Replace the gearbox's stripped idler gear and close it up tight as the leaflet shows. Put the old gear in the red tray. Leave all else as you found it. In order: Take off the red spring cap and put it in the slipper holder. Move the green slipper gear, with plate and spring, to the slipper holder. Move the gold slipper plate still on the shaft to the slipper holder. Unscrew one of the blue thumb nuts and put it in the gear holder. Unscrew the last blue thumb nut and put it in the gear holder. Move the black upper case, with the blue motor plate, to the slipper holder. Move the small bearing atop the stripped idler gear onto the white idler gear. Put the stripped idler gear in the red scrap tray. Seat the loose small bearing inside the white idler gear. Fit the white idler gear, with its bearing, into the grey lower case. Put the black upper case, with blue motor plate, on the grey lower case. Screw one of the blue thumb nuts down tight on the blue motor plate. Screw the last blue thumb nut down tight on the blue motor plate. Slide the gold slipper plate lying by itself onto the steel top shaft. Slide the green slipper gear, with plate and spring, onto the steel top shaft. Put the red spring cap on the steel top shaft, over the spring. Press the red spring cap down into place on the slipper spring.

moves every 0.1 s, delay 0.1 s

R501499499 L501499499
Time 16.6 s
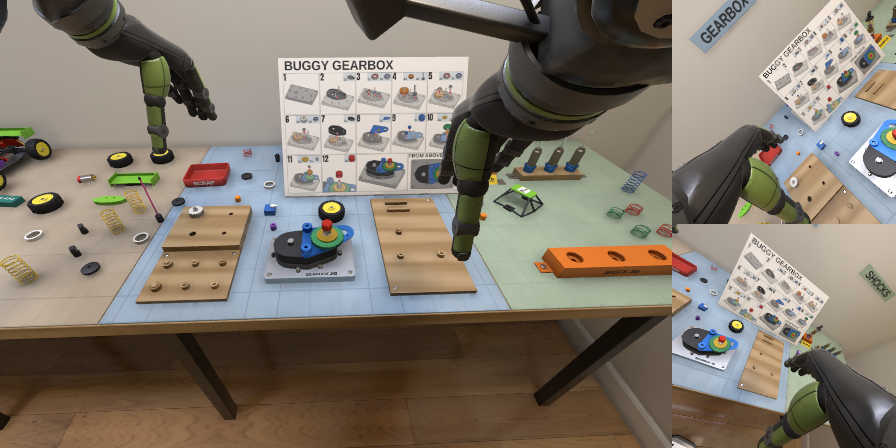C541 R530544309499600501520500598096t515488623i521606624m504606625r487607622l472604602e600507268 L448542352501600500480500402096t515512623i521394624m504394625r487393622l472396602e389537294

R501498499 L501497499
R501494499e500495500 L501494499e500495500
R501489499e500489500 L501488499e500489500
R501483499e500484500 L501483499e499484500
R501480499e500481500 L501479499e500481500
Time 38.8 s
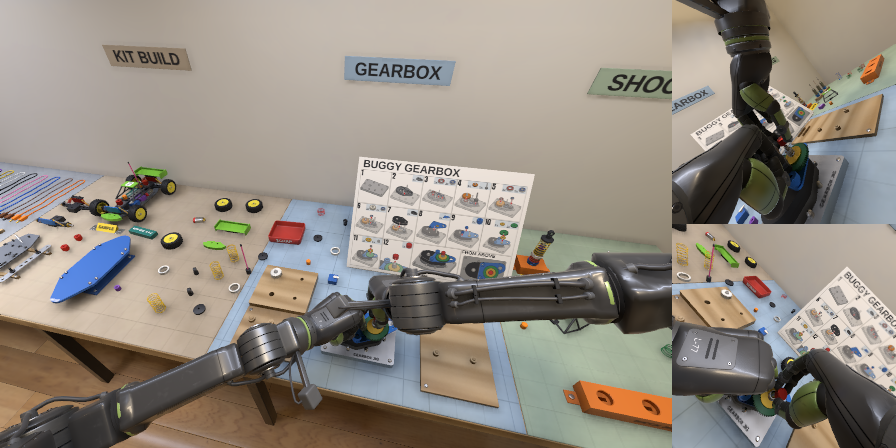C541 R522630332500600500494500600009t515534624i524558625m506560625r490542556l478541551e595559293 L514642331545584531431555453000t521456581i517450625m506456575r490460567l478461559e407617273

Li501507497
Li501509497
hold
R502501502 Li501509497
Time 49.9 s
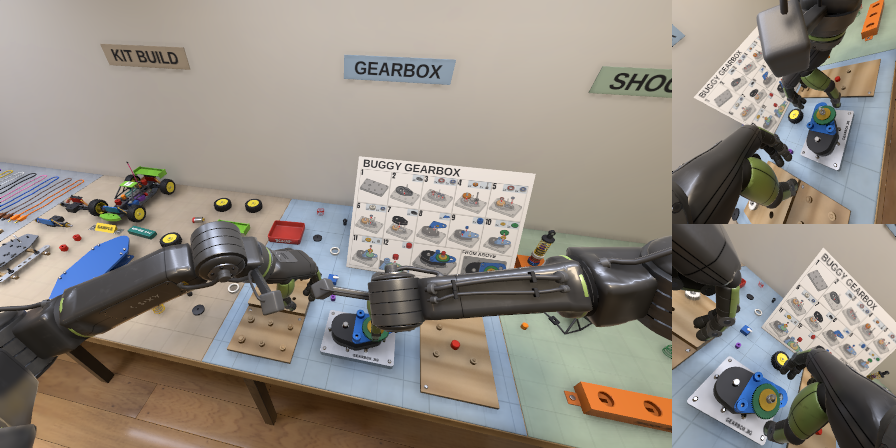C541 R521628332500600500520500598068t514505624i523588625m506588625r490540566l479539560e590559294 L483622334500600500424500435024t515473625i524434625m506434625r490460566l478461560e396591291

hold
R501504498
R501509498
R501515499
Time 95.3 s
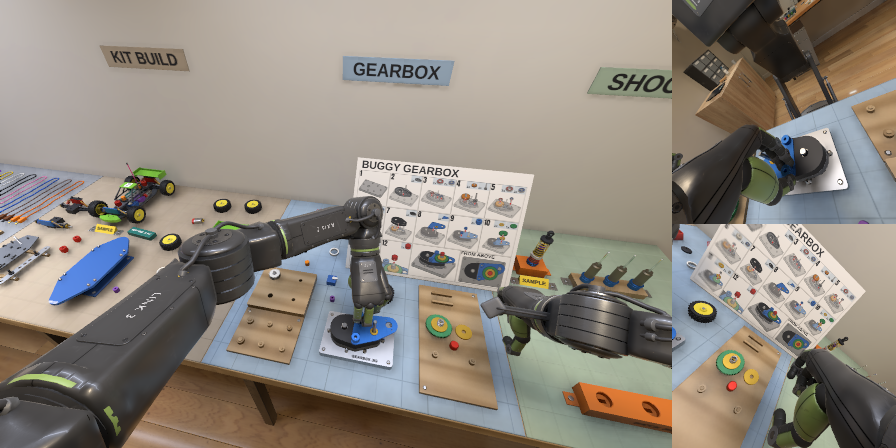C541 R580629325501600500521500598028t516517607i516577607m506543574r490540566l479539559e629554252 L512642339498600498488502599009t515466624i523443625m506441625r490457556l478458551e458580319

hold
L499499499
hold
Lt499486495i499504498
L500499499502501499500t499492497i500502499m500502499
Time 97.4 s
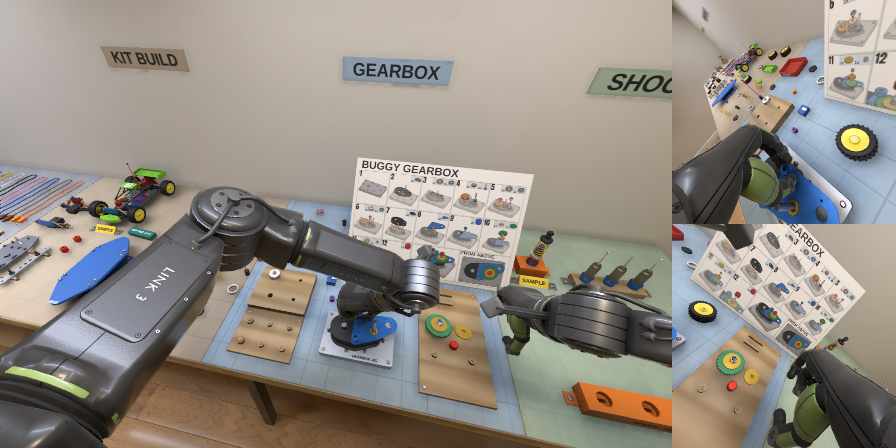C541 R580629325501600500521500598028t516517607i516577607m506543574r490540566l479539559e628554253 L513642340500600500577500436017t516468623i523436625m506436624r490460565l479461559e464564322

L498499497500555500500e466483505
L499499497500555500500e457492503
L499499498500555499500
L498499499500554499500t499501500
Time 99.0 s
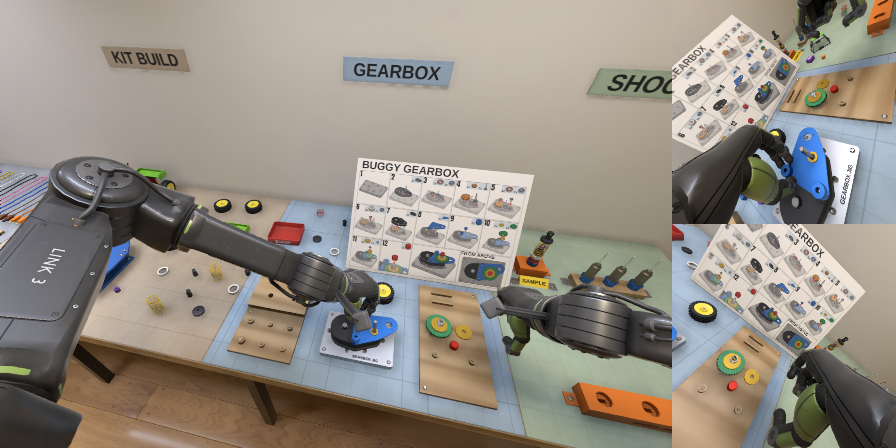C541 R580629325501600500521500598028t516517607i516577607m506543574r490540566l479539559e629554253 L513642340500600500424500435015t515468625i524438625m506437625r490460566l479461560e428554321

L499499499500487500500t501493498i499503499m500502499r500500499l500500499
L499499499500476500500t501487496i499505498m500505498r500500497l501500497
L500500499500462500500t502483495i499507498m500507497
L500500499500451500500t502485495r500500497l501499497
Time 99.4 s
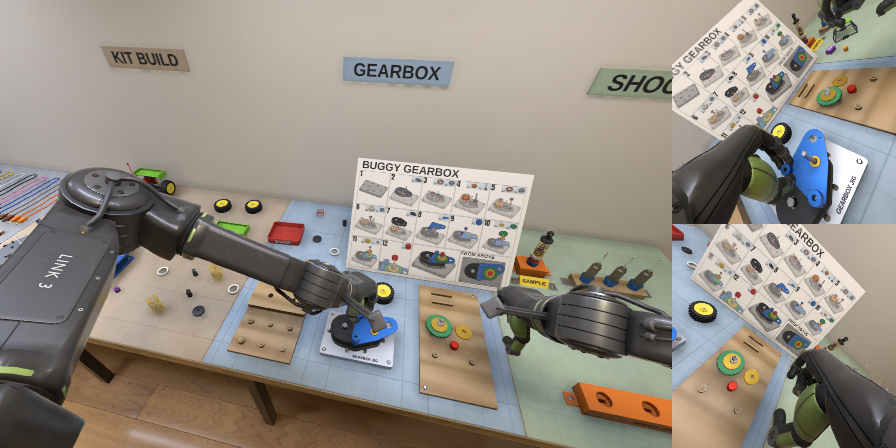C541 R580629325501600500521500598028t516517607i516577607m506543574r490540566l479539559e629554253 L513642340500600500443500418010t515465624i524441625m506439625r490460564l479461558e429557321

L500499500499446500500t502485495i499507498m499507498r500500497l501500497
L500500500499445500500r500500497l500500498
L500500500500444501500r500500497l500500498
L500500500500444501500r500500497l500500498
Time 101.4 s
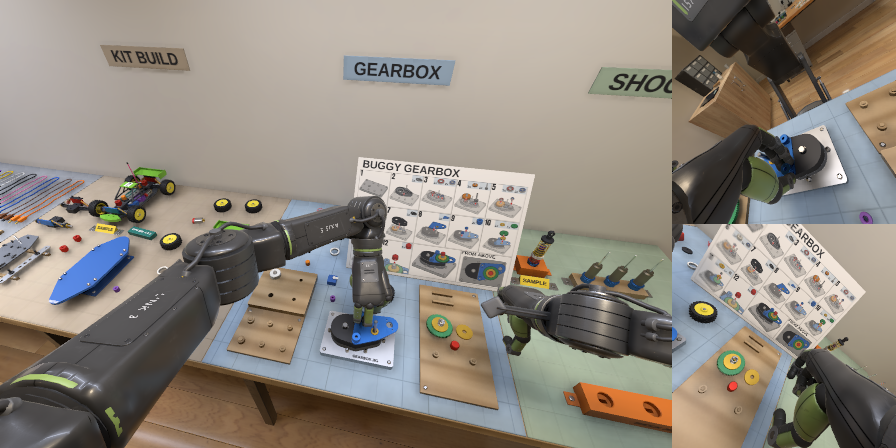C541 R580629325501600500521500598028t516517607i516577607m506543574r490540566l479539559e629554252 L513642339498600500491500600008t516464624i523441625m506441624r490457556l478458551e460580319

hold
hold
L499499499500500500500t500485495
hold
hold
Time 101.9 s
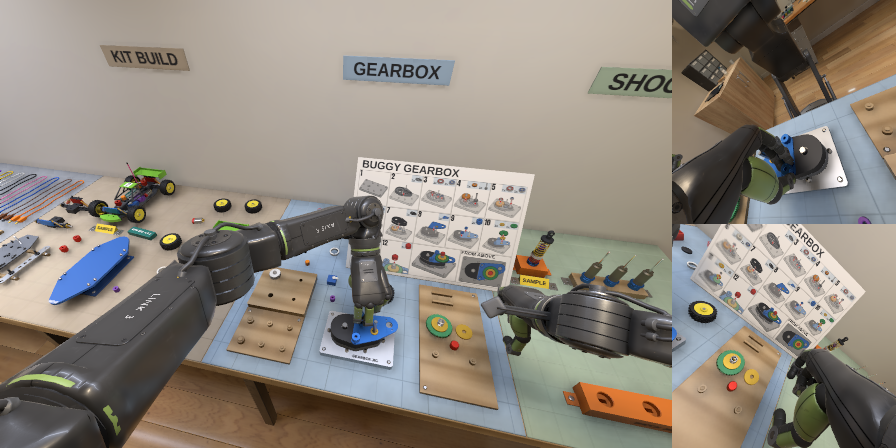C541 R580629325501600500521500598028t516517607i516577607m506543574r490540566l479539559e629554252 L513642339498600499489501599008t516464624i523441625m506441624r490457556l478458551e458580319

hold
L499499499500500500500
hold
hold
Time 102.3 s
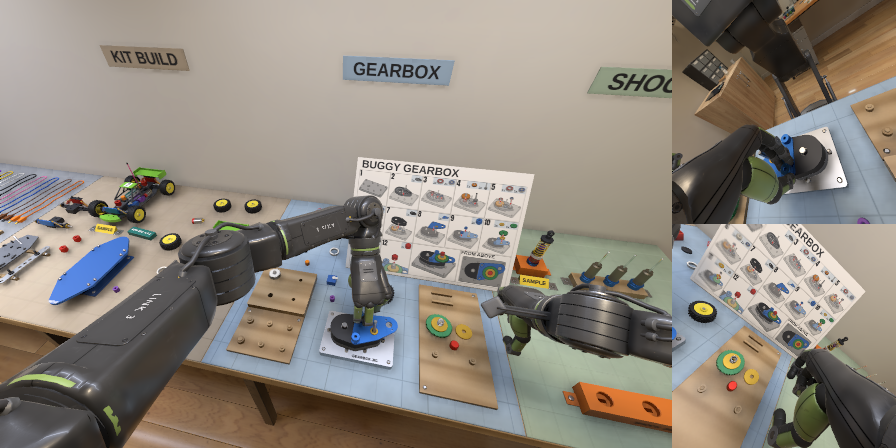C541 R580629325501600500521500598028t516517607i516577607m506543574r490540566l479539559e629554252 L512642339498600499488501599008t515464624i523441625m506441624r490457556l478458551e458580319

hold
Lt500486495m500504498
L500499498501501499500t500493498i499503499m500502499
L502500498501504498500t500501500i500499500m500499500
L502500498501513498500t500502500i500498500m500498500
L501500498501524499500t500504500i500496500m500495500
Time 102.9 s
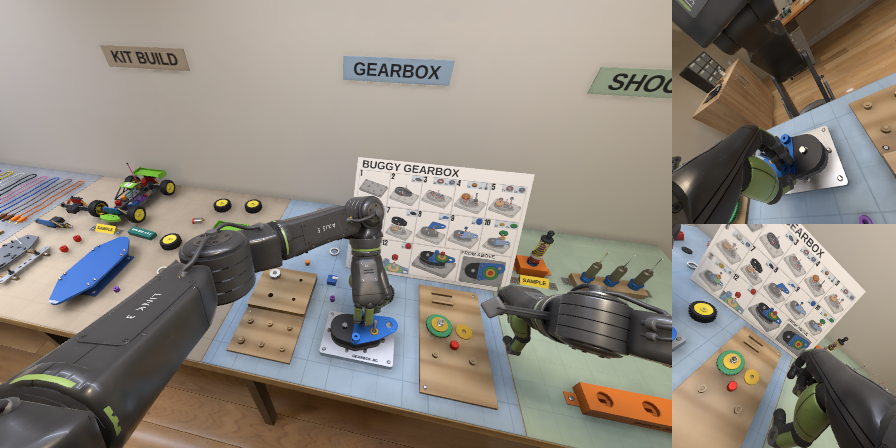C541 R580629325501600500521500598028t516517607i516577607m506543574r490540566l479539559e629554252 L513642339499600500493500600011t516466624i523440625m505440624r490457556l478458551e458580319

L501500499501538500500i500496500
L500500499501550500500t500502500
L499500500501555501500
L498500500501555501500
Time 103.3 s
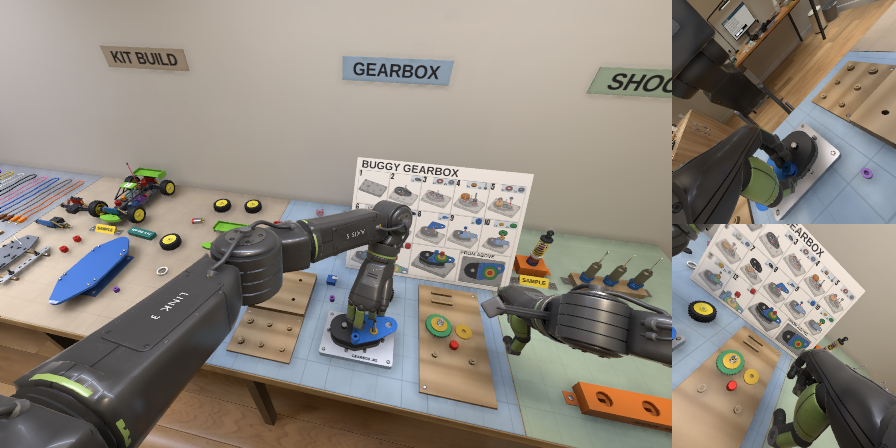C541 R580629325501600500521500598028t516517607i516577607m506543574r490540566l479539559e628554253 L513642339500600500559500580019t516469624i523436625m506436624r490457556l478458551e472576317

L497500500501556500500i500499500
L497499499500556500500
L498499499500555501500i500501500e490493504
L499499498501555500500t498500499r500501501l500501501
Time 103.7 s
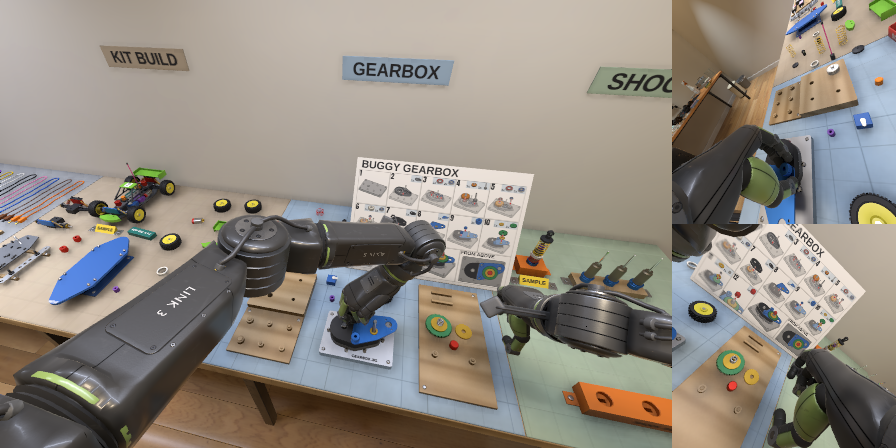C541 R580629325501600500521500598028t516517607i516577607m506543574r490540566l479539559e628554253 L513642340500600500598500521020t516470624i523435625m505436624r490457556l478458551e472573318

L499499498501555500500e480489508
L499499498500555500500t499502500r500501502l500500501
L499499498500555500500i500499501m500499501r500500503l500500502
L498498498501555500500t500502501r500500503
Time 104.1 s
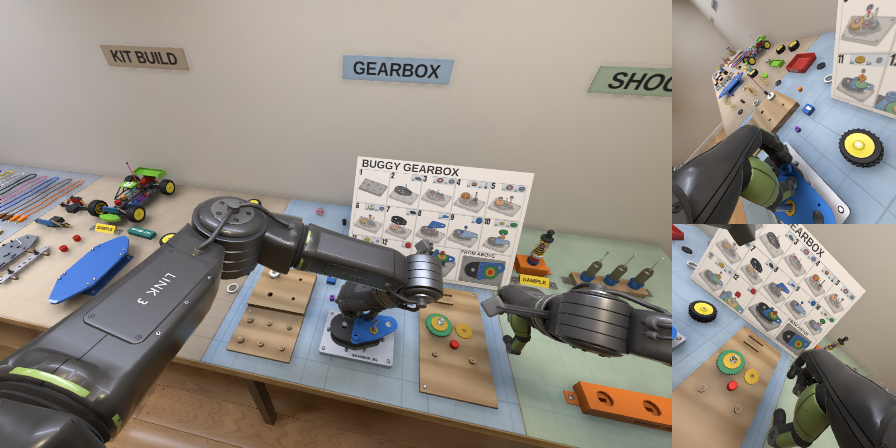C541 R580628325501600500521500598028t516517607i516577607m506543574r490540566l479539559e628554253 L513641340500600500576500434021t515471624i523436625m505435625r490458558l478459552e461565322

L498498498501555500500m501499501r500500504l501502505
L499499498500555500500i500499500
L499499498500555500500l500500503
L498498498500555499500m500499500r500500502l500500502
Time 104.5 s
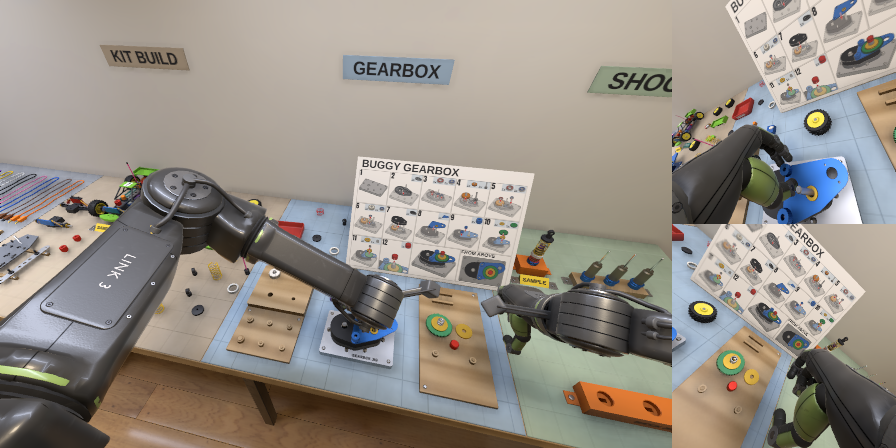C541 R580628325501600500521500598028t516517607i516577607m506543574r490540566l479539559e629554253 L513642340500600500514500401023t515472624i523434626m506434625r490458562l478461557e450559324

L498498499500555499500
L499498500501553499500r500500502
L499498500501544499500l501500501e473492495
L499497501501531499500r500501501l501500501e480499496
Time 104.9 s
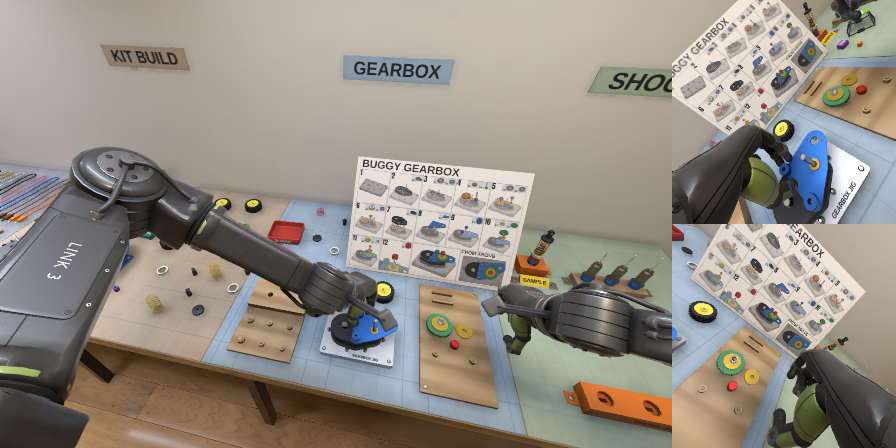C541 R580628325501600500521500598028t516517607i516577607m506543574r490540566l479539559e629554252 L513641339499600500439500421024t515472624i524434626m506433625r490458564l478461558e434551322

L500498502500516499500r500501501
L500498501500506499500l500500501
Lr500501501
hold
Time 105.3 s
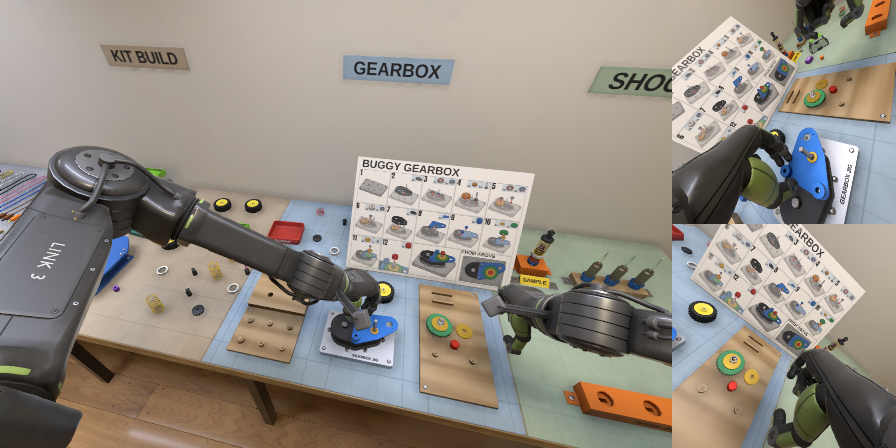C541 R580628325501600500521500598028t516517607i516577607m506543574r490540566l479539559e629554252 L513641340500600500423500436024t515472624i524434626m506433625r490459565l479461559e429550321

Lt500495500i500506500m500505500
L499499500500499500500
L499500501500498500500i500506500m500506500e498507500
Lt500499500i500502500m500501500e497509500
L499500500500497500500t500494498i500504498m500503498r500500499l500500499
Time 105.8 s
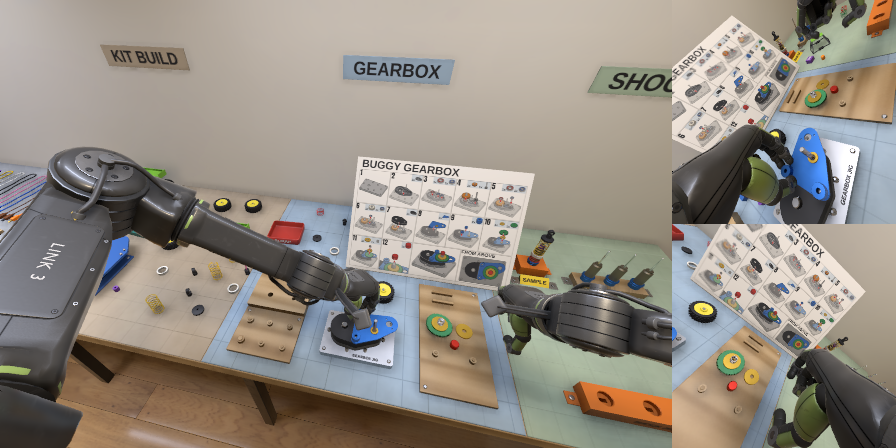C541 R580628325501600500521500598028t516517607i516577607m506543574r490540566l479539559e629554252 L513641340500600500424500435014t515468624i524440626m506439626r490460566l479461560e429552321

L499499499500488500500t501488496i499506498m500505497r500500497l501500497
L499500498500476500500t501485495i499506498m500506497
L500499499500462500500r500500497l501499497
L500500499499451500500t502491498i499504499m499504499r500500497l501500497e530519505
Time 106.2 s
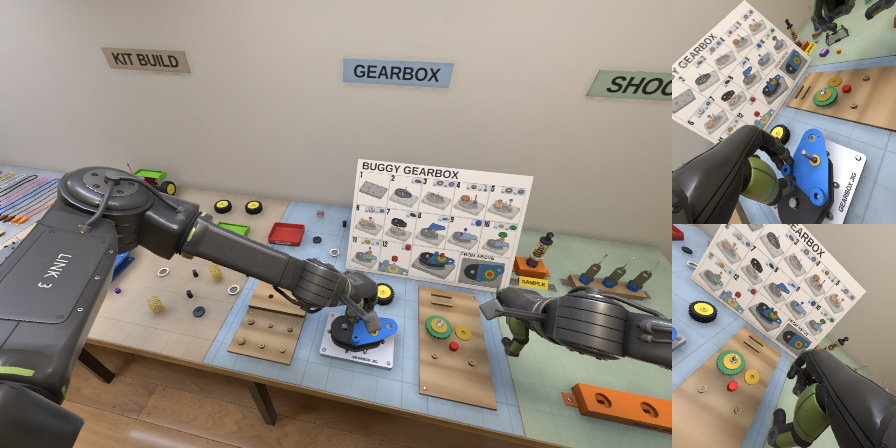C541 R580630325501600500521500598028t516517607i516577607m506543574r490540566l479539559e629555253 L513643340500600500443500418009t515466623i524442625m507440624r490460563l479461557e431560322

L500500499499445500500t503489497i499505498m499505498r500500497l500500498
L500500499500444501500t503487496i499506498m500506498r500500497l500500498
L500500500499444501500t503486495r500499497l500500498
L500500500499445501500m500506497l500499498
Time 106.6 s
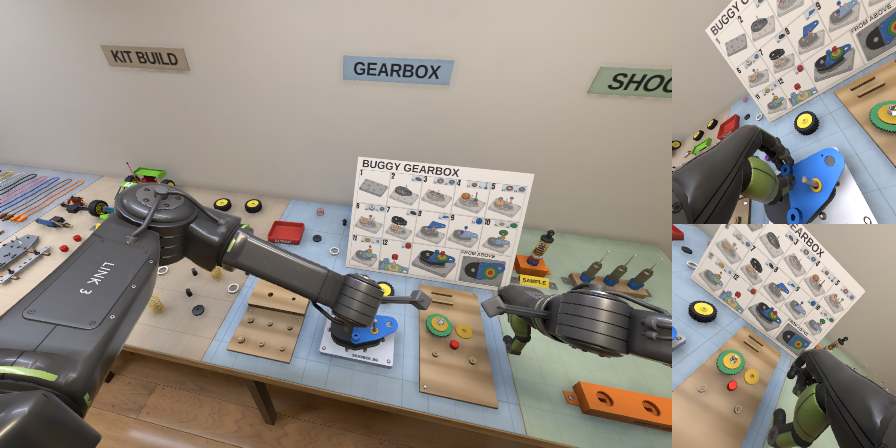C541 R580628325501600500521500598028t516517607i516577607m506543574r490540566l479539559e629554253 L513641340501600500509500400009t514465624i524443625m506441624r490460560l479461554e443565323

L500500500499445501500r499499498l500499498
L500501500499445500500e539512493
L499501499499444500500e539496494
L499501499499444500500t504487496i498506498r500499499l500499499e539487495
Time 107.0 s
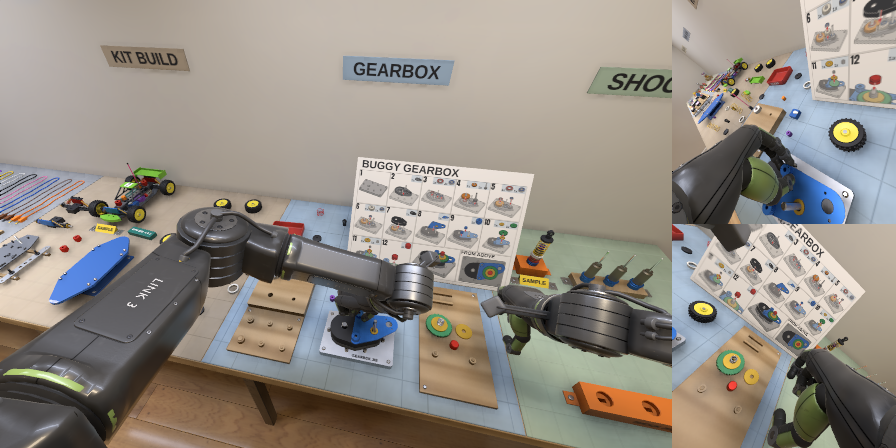C541 R580629325501600500521500598028t516517607i516577607m506543574r490540566l479539559e629554253 L513642340500600500585500447008t514465623i524443625m506440624r490459557l479459552e463571321

L500500500499445500500e528504492
L500500500499444500500
L500501500499444499500
L500501499500445499500i499508497m500507498r500499499
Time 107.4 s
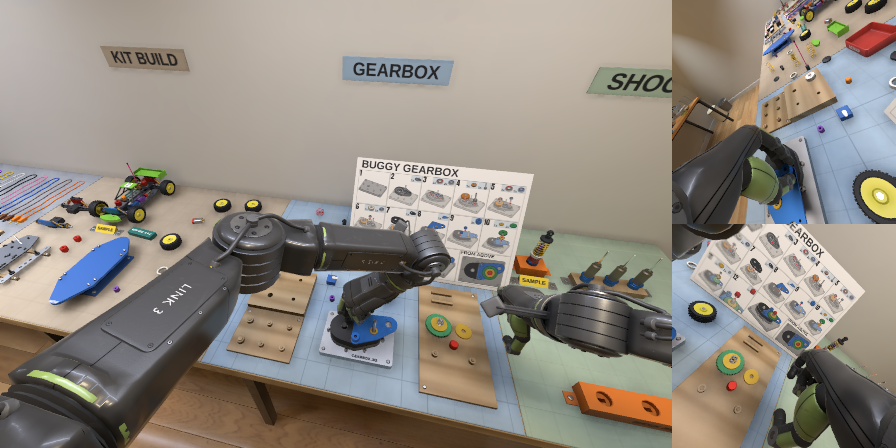C541 R580629325501600500521500598028t516517607i516577607m506543574r490540566l479539559e628554253 L513641340499600500599501516009t515465623i523442625m506440624r490458556l478459551e471573318

L500501499500445499500
L500501499499444499500e494506500
L500500499500444499500
L500500499500446499500
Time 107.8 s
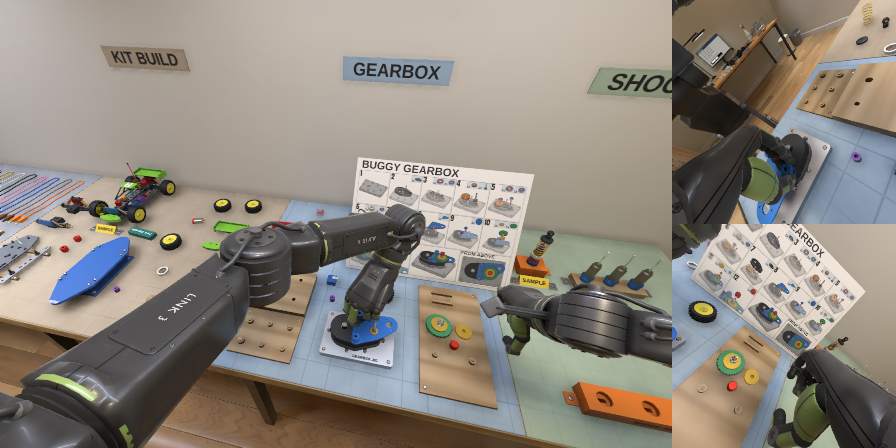C541 R580629325501600500521500598028t516517607i516577607m506543574r490540566l479539559e628554253 L513641340499600500556501583008t516465623i524442625m506441624r490457556l478458551e472577317

L500500499500456498500
L501499499500468498500
L501499499500483498500
L501500499500494499500
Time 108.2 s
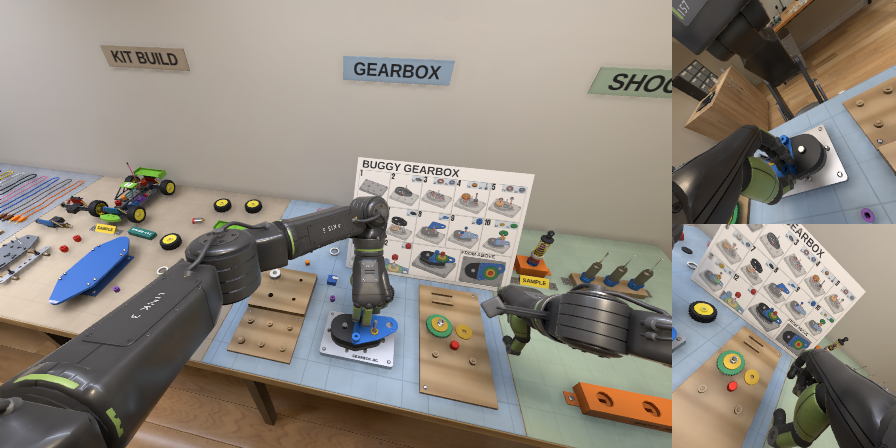C541 R580629325501600500521500598028t516517607i516577607m506543574r490540566l479539559e629554252 L513642339499600500494500600008t516465624i524442625m506441624r490457556l478458551e460580319

hold
hold
L499499499500500500500
hold
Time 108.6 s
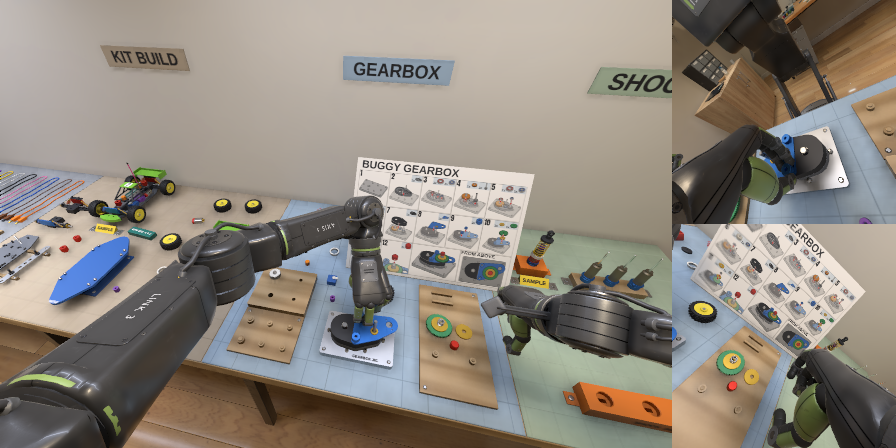C541 R580629325501600500521500598028t516517607i516577607m506543574r490540566l479539559e629554252 L513642339498600499488501599008t516465624i524442625m506442624r490457556l478458551e458580319

hold
hold
L499499499500500500500
hold
hold
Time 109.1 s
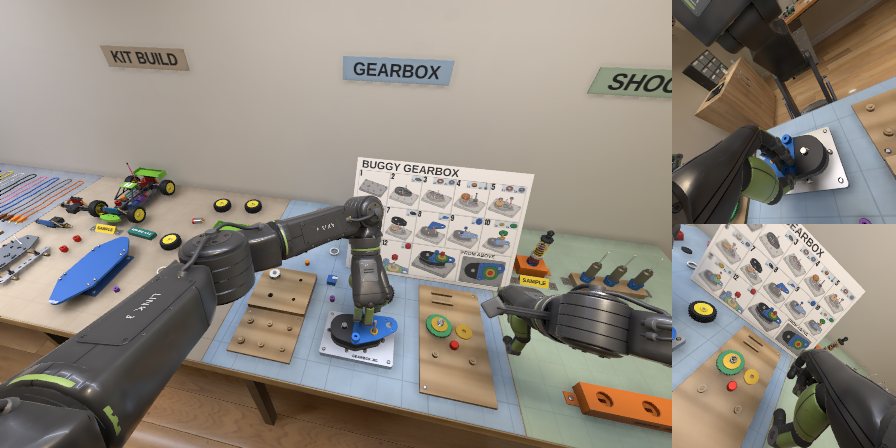C541 R580629325501600500521500598028t516517607i516577607m506543574r490540566l479539559e629554252 L513641339498600499488501599008t516465624i524442625m506442624r490457556l478458551e458580319

hold
Lt501487496m500504498
L500500499501501499500t501494498i499504499m500502499
L501500499501504498500t500501500i500499500m500499500
L501500499501513498500t500502500i500498500m500498500
L501501499501524499500t500504500i500496500m500496500
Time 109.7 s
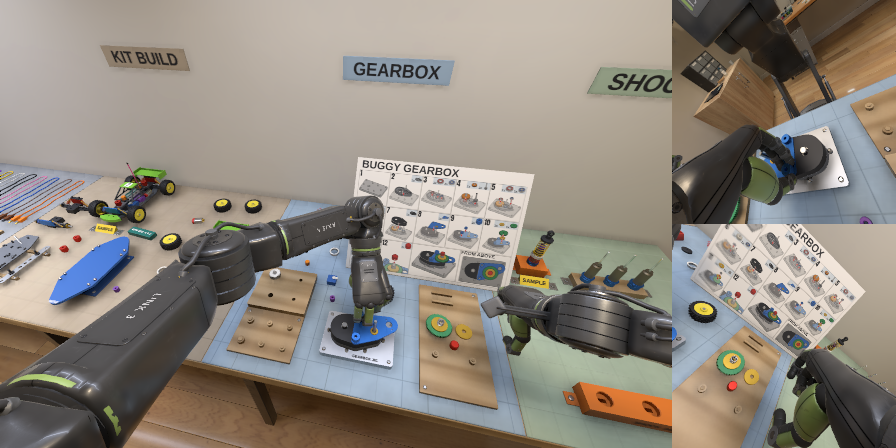C541 R580629325501600500521500598028t516517607i516577607m506543574r490540566l479539559e629554252 L513642339499600499491500600010t517466624i524441625m506441624r490457556l478458551e458580319

L500501499501538500500t499505500i500494500m500494500r500501502l500501501
L499500500501550501500t499505500i499493500m500495501r500501503l500501503
L499500500501555501500r500502507l501503504
L498500499501556500500i499495501l501501505
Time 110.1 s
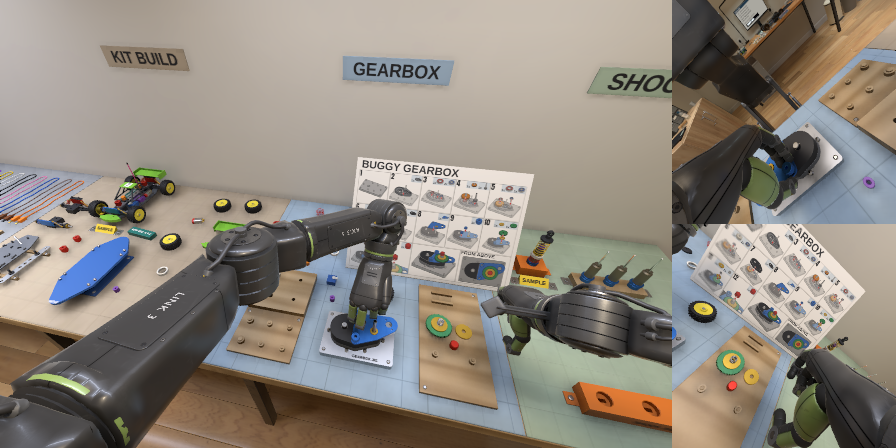C541 R580629325501600500521500598028t516517607i516577607m506543574r490540566l479539559e628554253 L513642340500600500551500586022t516472624i524435625m506435625r490459558l478460553e472576317

L497500499501556500500m500499500
L497499500501556501500i500500501r500500502l500500503
L498499499501556501500i501502500m500497501r500500502e492492505
L499499498500555500500r500500502l500500502e484495506
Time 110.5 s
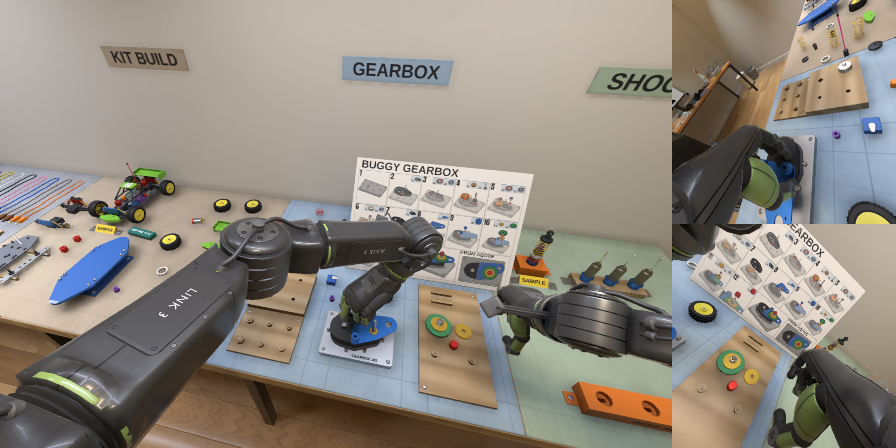C541 R580629325501600500521500598028t516517607i516577607m506543574r490540566l479539559e628554253 L513642340500600501595500531025t516473624i523431626m506435624r490460563l479461557e472573318

L499499498500555500500r500500502
L498499499501555500500t499500501
L498499498501555500500m500501500
L499499498500554500500
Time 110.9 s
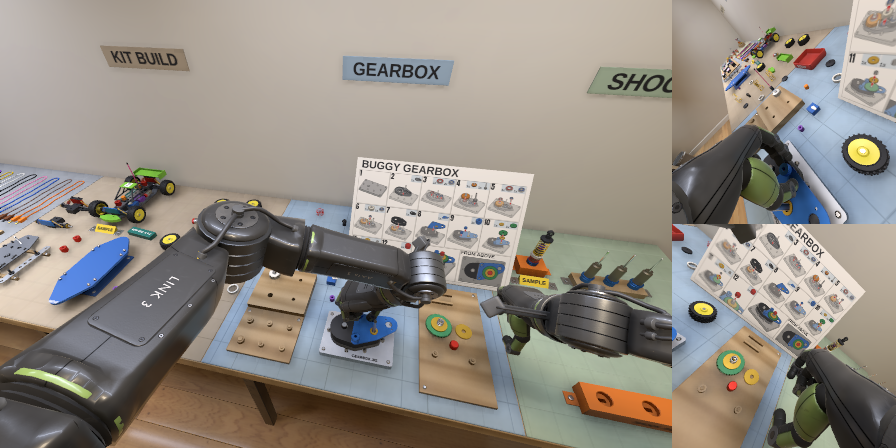C541 R580629325501600500521500598028t516517607i516577607m506543574r490540566l479539559e628554253 L513642340500600501582500442025t516473624i524433626m506433625r490460566l478461559e461566322

L499499498500555500500t499500500
L498499498500555500500
L498499498501555500500
L498498498501555499500
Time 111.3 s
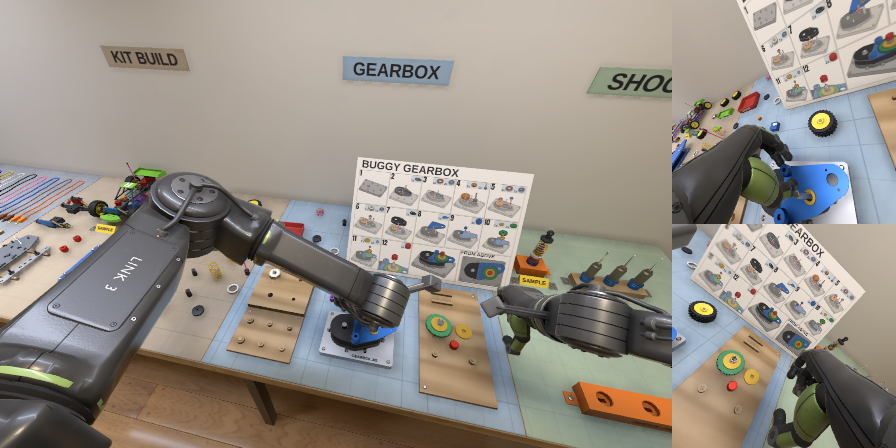C541 R580629325501600500521500598028t516517607i516577607m506543574r490540566l479539559e629554253 L513642340500600500514500401024t515472624i524433626m506434625r490460566l478461559e446557324

L499498499500555499500
L499498500500553499500
L499498501501543499500e474492495
L499497502501531499500e480500496
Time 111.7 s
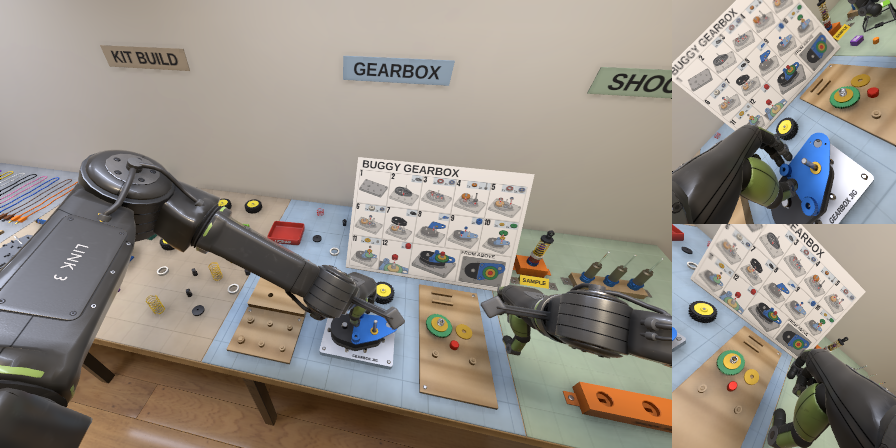C541 R580629325501600500521500598028t516517607i516577607m506543574r490540566l479539559e629554252 L513642339499600500439499421024t515472624i524433626m506434625r490460566l478461559e432551322

L500498501500516499500
L500497501500506499500
hold
L499499500
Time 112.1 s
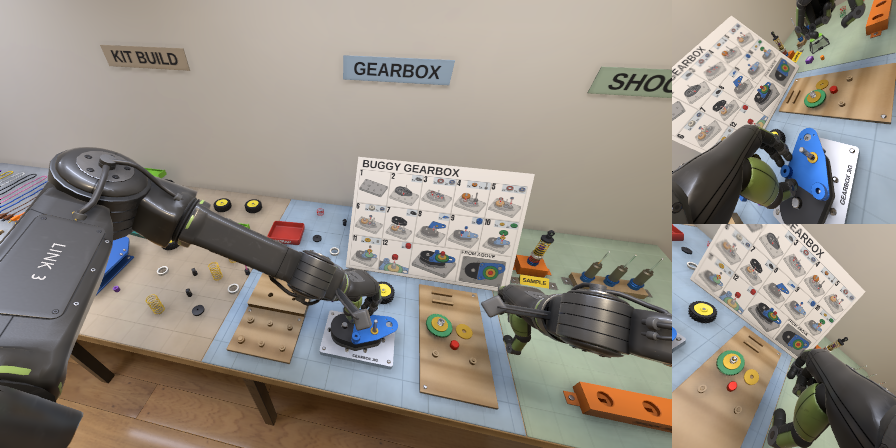C541 R580628325501600500521500598028t516517607i516577607m506543574r490540566l479539559e629554252 L513642340500600500423500436024t515472624i524433626m506434625r490460566l478461559e429551321

Lt500495500i500506500m500505500
L499499499500499500500
L499499500500498500500t500495500i500506500m500505500e498505500
Lt500498499i499502499m500501499e497509500
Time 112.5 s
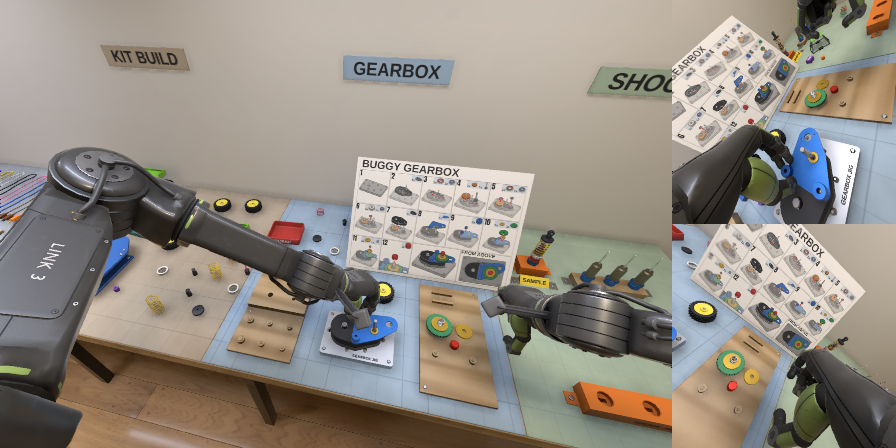C541 R580628325501600500521500598028t516517607i516577607m506543574r490540566l479539559e629554252 L513641340500600500424500435015t515469625i524438626m506438625r490460566l478461559e429551321

Re500501500 L499500500500497500500t501493498i499504499m500503499r500500499l501500499
L499500499500488500500t501488496i499505498m500505498r500500497l501500497
L499500498500476500500t501490497m500504499
L500498499500462500500t501490497m500504498r500500497l501500497
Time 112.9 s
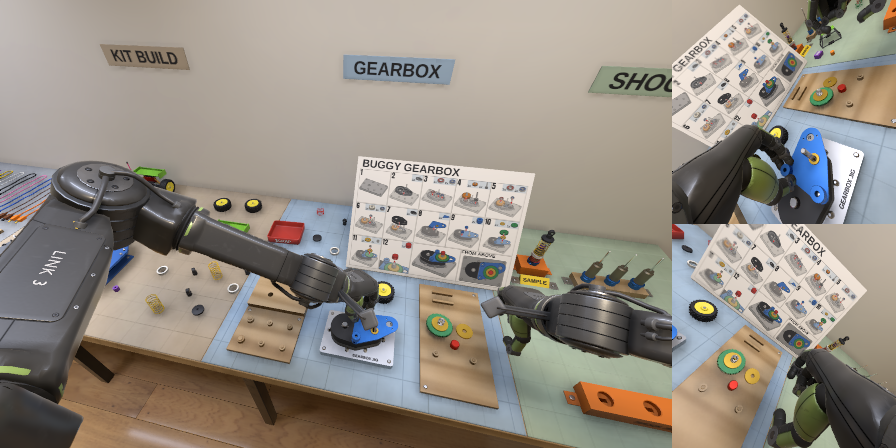C541 R580628325501600500521500598028t516517607i516577607m506543574r490540566l479539559e629554252 L513642340500600499438499422010t515466624i524441625m506440625r490460563l479461557e428557321

L501499499500451500500i499504499m499505498r500500497e532517505
L500499499500446500500t502490497i499505499m499506498l500500498e544514505
L500499500500444501500t502488496i499506498m500506497r500500497l500500498
L500499500499444501500t503486496i499506498m500506497l500500498
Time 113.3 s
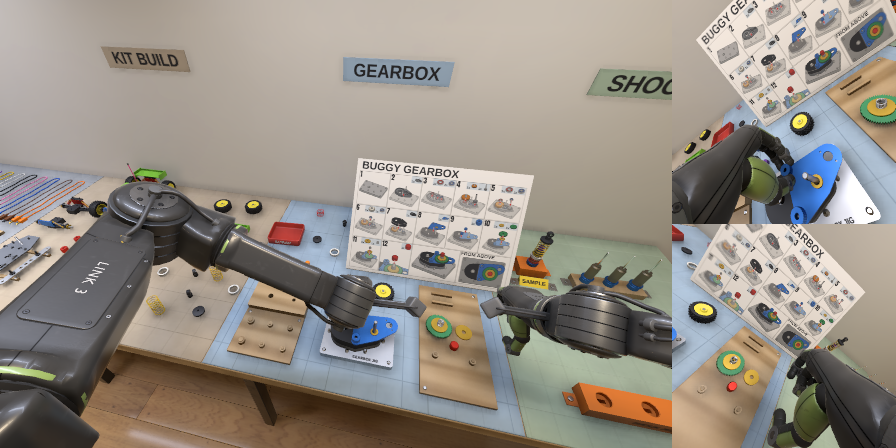C541 R580629325501600500521500598028t516517607i516577607m506543574r490540566l479539559e629554253 L513642340501600500498500400009t514466624i523442625m506441625r490460561l479461555e439563323

L500499500499444500500t503485495m500506497r500499497l500499498
L500500500500445500500i499506498m500507497l500499498
L500500500499445501500t504485495e539513493
L500500499499444501500r499499499l500499499e539496494
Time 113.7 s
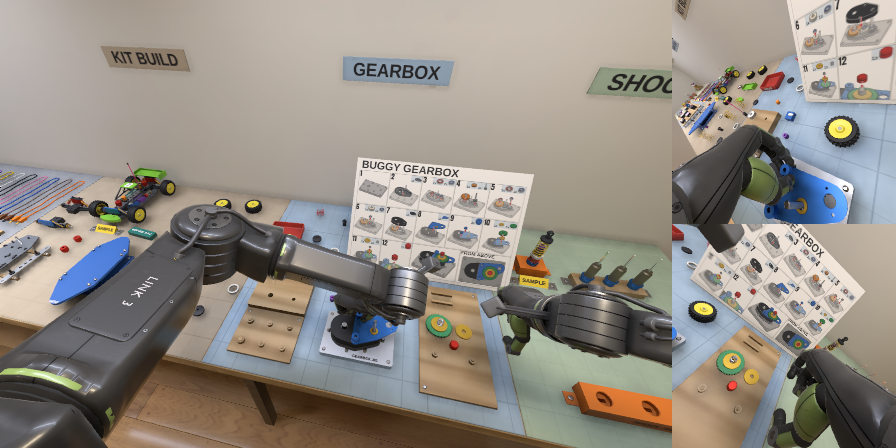C541 R580629325501600500521500598028t516517607i516577607m506543574r490540566l479539559e629554253 L513642340500600500579500439008t514465623i524443625m506441624r491459557l479460552e460572321

L500500499499445500500e536489494
L501499500500444500500
L500500501499444499500r500499499e521516491
L500500500499445499500
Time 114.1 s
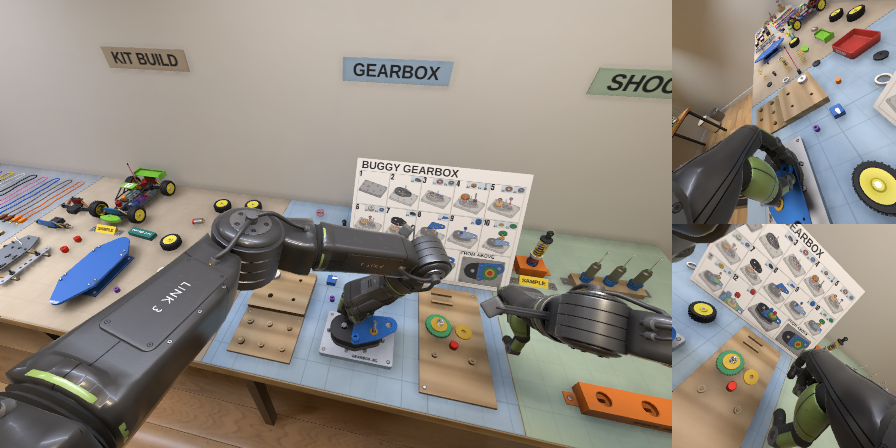C541 R580629325501600500521500598028t516517607i516577607m506543574r490540566l479539559e628554253 L513642340499600501600501506008t514464623i524442625m507440625r490458557l478459551e470571319

L500500500500445499500t504487496i498508497m499509496r500498499
L500500500500445499500
L499500499499444499500e494505501
L500500499499444499500
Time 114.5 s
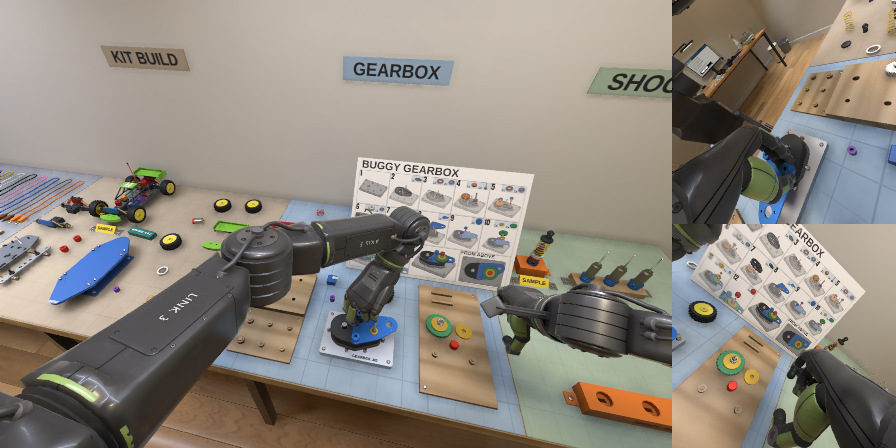C541 R580629325501600500521500598028t516517607i516577607m506543574r490540566l479539559e629554253 L513642340499600500556501583008t516464624i524441625m506441624r490457556l478459551e472577317

L500499499500446499500m500507498l500499500
L500499498500456499500
L500499498500469499500
L500499498500483499500t501488496m500504498
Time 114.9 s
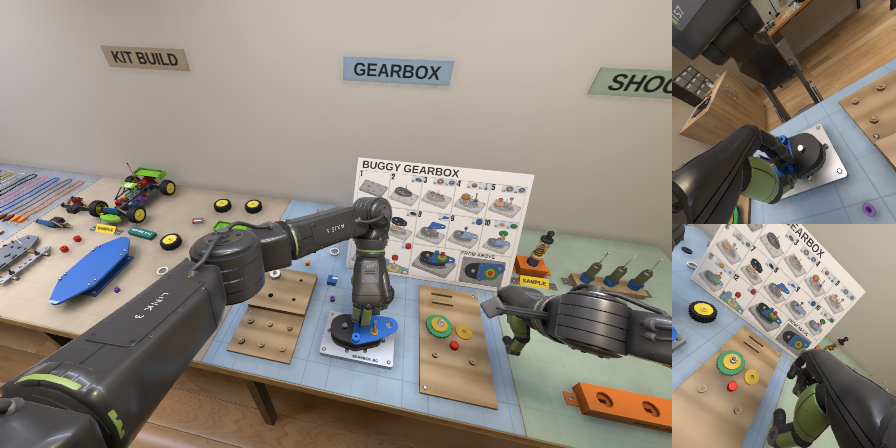C541 R580629325501600500521500598028t516517607i516577607m506543574r490540566l479539559e629554252 L513642339499600500499500600008t517465624i524441625m506443624r490457556l478458551e462579319

Lt500490497i498507498m500503498
Lt500491497i498506498m500502498
Lt500492497i498505498m500502499
L499499499500500500500i498506498
hold
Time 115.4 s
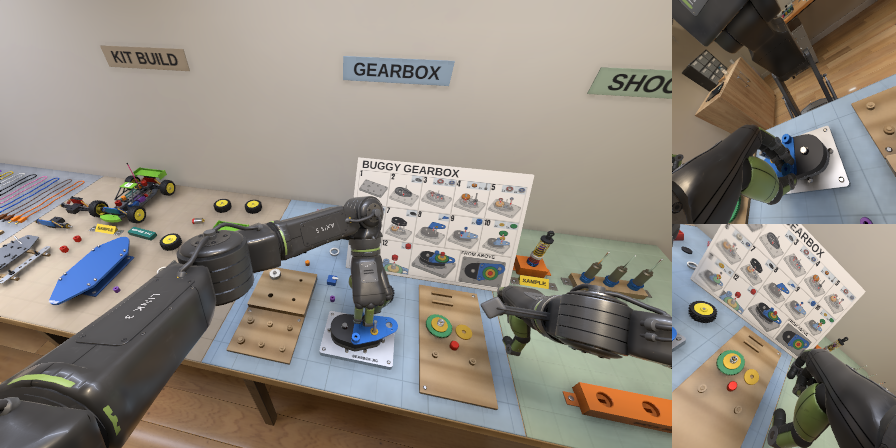C541 R580629325501600500521500598028t516517607i516577607m506543574r490540566l479539559e629554252 L513642339499600500489500599009t517466624i524442625m506442624r490457556l478458551e458580319

Lt500491498
hold
L499499499500500500500
hold
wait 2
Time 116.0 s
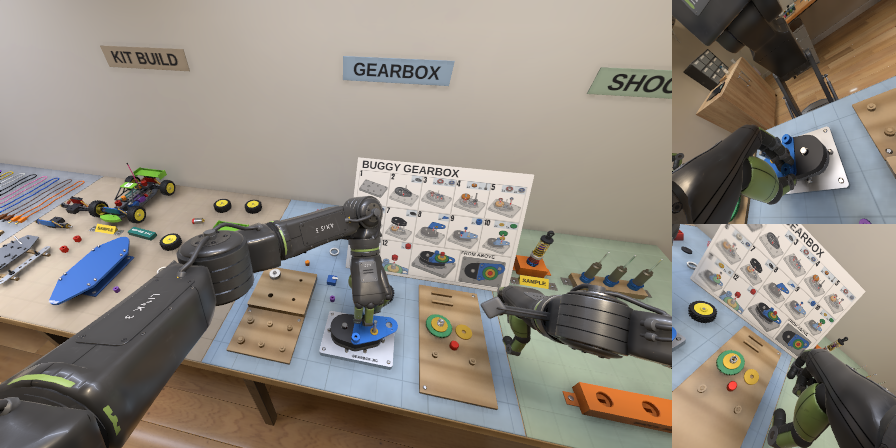C541 R580629325501600500521500598028t516517607i516577607m506543574r490540566l479539559e629554252 L513642339499600499488501599009t516466624i524442625m506442624r490457556l478458551e457580319

Li499505498m500502499
L500499499501501499500t500496499i499503499m500501500
L501500499501504499500t500501500i500499500m500499500
L501500499501513499500t500502500i500498500m500498500
L501500499500525500500t500504500i500496500m500495500
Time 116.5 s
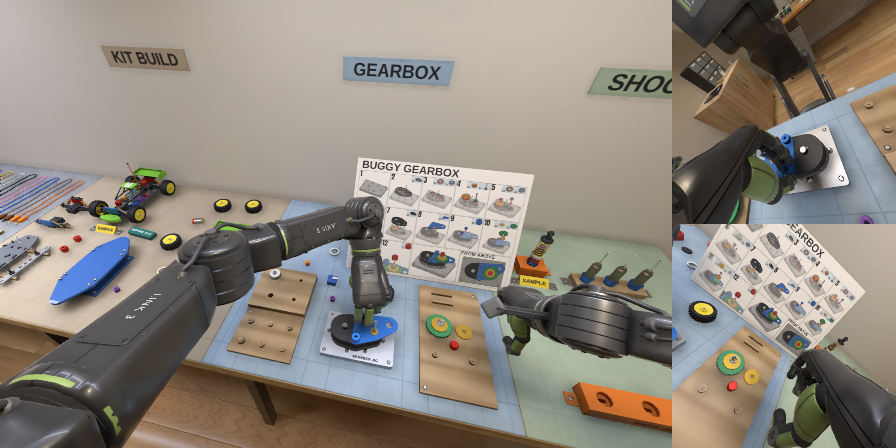C541 R580629325501600500521500598028t516517607i516577607m506543574r490540566l479539559e629554252 L514642339500600500497500600012t516468624i524440625m506441624r490457556l478458551e460580319

L500500499500539500500t499505500i500494500m500493500r500502502l500501502
L499500500501550501500i500494500m500495501r500501503l500501503
L498500500502555501500i500495500m500497501r500502507l501502505
L497500500501556500500i500496500r500500505l501501503
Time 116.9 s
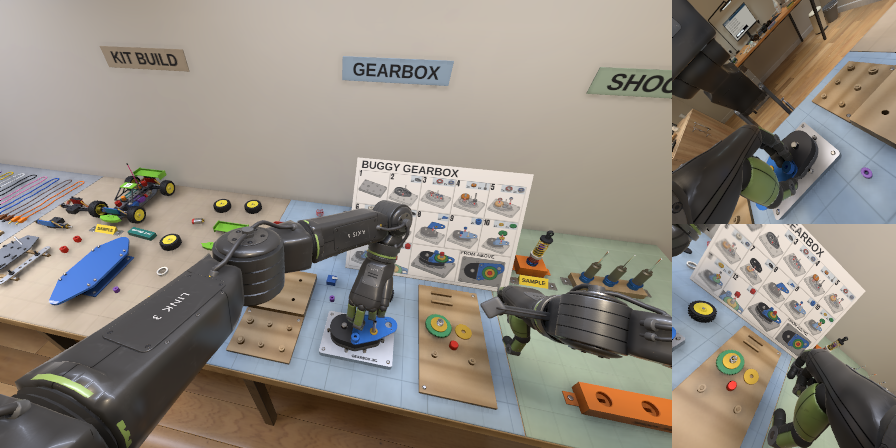C541 R580629325501600500521500598028t516517607i516577607m506543574r490540566l479539559e628554253 L514642340500600500551500586023t516472624i524434625m506435625r490458558l478459553e470577317

L497499500501555500500r500501502l501502503
L497499499501555501500i500500501r500500502l501501503
L498499498501555501500i500502500m500498500e491492505
L499499498500555500500m500498501r500500502l500500502e484495506
